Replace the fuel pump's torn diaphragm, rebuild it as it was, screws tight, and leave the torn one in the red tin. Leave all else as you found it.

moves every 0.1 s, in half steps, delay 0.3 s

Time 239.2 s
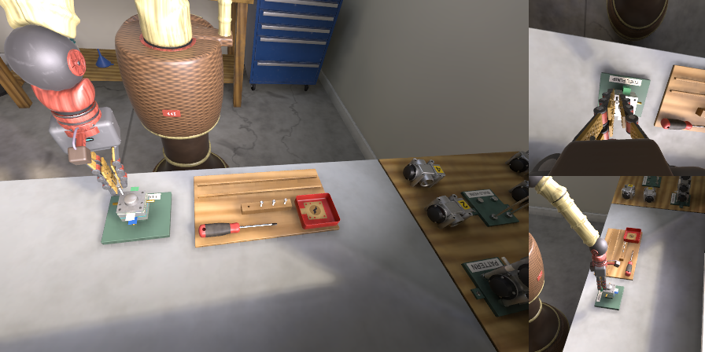C551 R431620335501600500592499538009e428471405

R498510502
R498508502
R500504502
R498502502
R498502502
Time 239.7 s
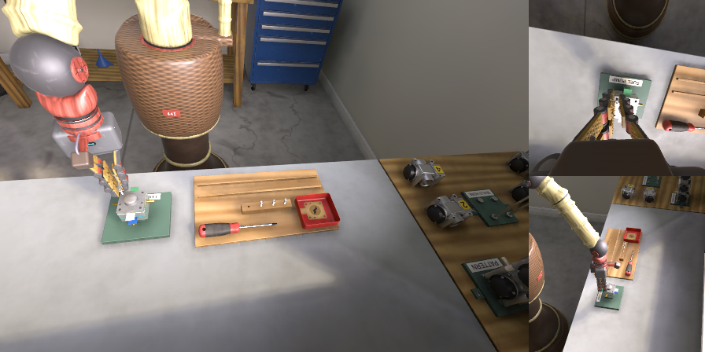C551 R431622335501600500592499538009e428473403

R498502502
R500502502
hold
hold
hold
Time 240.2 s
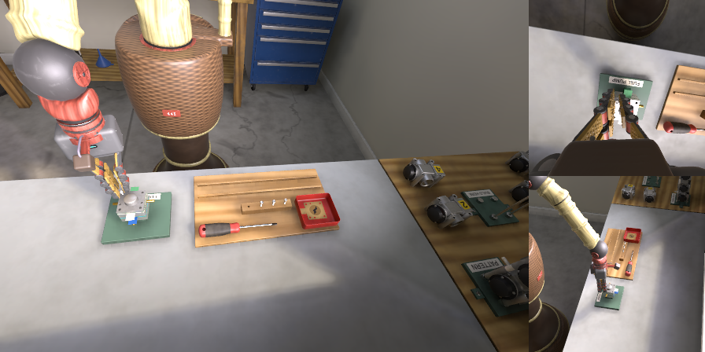C551 R431624335501600500592499538009e428474403

R498496502500500500509
hold
hold
hold
hold
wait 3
